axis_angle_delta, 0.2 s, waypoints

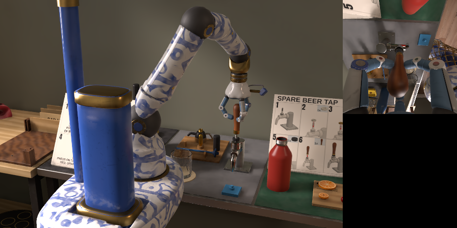R 410 -214 228, 0 0 -100, -90 44 0, 24, tips 0 -22 132, 16 9 133, -17 10 132. Base. Camera -1066 -548 786, 87 35 -34, 37 -93 -1

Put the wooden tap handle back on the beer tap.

position: 0.1 0.1 -0.3; gripper: 0.8; thumb: 0.0 0.3 -0.2; index: -0.5 -0.3 -0.3; middle: 0.4 -0.2 -0.2
base: 0.0 0.0 0.0
